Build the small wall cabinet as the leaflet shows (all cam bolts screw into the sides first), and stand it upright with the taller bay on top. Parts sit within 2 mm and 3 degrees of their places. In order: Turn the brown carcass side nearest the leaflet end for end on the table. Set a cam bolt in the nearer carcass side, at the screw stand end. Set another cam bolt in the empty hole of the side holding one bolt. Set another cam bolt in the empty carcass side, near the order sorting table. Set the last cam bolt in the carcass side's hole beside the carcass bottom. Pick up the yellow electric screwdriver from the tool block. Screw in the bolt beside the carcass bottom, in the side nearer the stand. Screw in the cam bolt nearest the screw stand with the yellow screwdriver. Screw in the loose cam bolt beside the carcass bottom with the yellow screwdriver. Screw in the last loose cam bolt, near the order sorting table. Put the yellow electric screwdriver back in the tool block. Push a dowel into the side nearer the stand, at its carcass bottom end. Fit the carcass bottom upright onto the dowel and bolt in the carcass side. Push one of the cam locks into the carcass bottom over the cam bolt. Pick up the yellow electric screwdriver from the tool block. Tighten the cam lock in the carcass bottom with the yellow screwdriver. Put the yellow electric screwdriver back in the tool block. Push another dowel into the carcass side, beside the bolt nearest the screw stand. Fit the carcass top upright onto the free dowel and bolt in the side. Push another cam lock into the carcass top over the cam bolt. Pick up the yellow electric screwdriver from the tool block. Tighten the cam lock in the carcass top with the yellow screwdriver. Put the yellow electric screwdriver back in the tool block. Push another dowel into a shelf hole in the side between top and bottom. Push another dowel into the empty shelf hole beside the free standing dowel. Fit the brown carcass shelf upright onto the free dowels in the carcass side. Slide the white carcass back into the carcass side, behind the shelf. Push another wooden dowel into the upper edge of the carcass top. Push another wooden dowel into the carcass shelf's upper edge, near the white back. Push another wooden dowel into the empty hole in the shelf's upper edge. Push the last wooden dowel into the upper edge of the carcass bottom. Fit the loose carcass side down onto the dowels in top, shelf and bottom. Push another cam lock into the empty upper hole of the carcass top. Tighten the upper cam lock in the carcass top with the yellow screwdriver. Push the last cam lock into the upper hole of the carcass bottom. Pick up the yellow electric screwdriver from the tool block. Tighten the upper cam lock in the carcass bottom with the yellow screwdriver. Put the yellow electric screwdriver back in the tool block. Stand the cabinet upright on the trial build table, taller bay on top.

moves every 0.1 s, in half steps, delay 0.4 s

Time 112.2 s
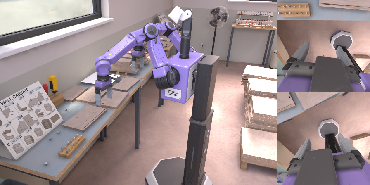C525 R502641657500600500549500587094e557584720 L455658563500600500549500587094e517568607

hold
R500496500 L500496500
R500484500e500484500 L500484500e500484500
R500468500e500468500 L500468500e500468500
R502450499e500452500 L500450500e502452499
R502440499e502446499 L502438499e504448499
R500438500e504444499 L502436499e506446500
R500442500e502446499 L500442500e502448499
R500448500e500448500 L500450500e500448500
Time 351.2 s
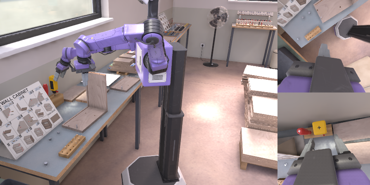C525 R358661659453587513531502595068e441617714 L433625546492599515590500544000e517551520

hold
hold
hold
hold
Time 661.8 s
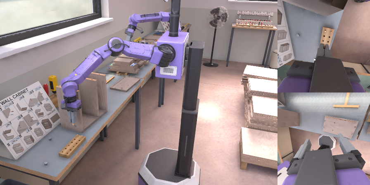C525 R478624754471591470502532595094e576572787 L412677544499600499595501468006e469584592

L502368594499528498500e544432560
L502396619499536498500e543444570
L500424640499542498500e543454577
L501456655501546497500e540468582
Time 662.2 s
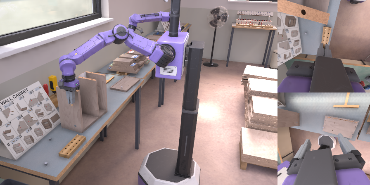C525 R478624753471591470502532595094e576572787 L412649549499600500593500463006e476568597

L501478663502548499500e536478581
L502498667502548499500e533490580
L500510666502548499500e532498574
L501522661501548497500e525498553
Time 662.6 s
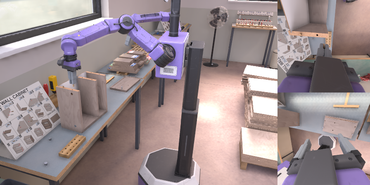C525 R478624753471591470502532595094e576572787 L412629571499600499582500443006e485555613

L501528649499544498500e519492526
L502532619500536500500e512494511
L501532584503526501500e504498505
L500524546e499502503
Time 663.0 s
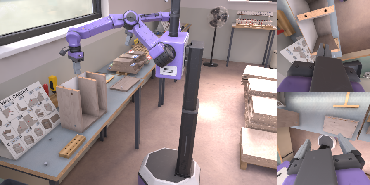C525 R478624753471591470502532595094e576572787 L412627596499600499565500424006e490554623

L500512519502506499500
hold
L500500500
hold
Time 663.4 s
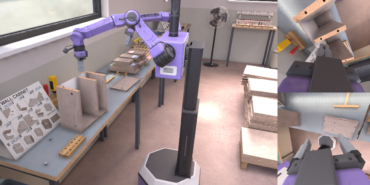C525 R478625754471591470502532595094e576572787 L412633618500600499546499411006e492554627

L500502500
L499512498
L499524496
L501528496
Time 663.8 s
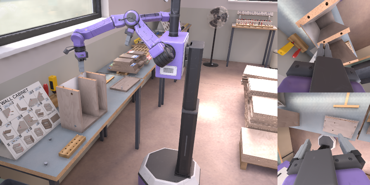C525 R478624753471591470502532595094e576572787 L412634620500600500544500410006e492554627

L499524498e494502494
L501518497e496498489
L500512500e496498487
L502508499e500498492
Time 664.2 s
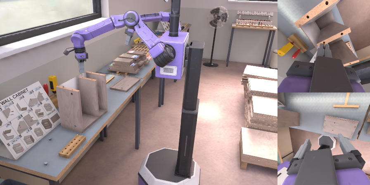C525 R478624753471591470502532595094e576572787 L412637620500600500544500410006e491555627

hold
hold
hold
L500504500
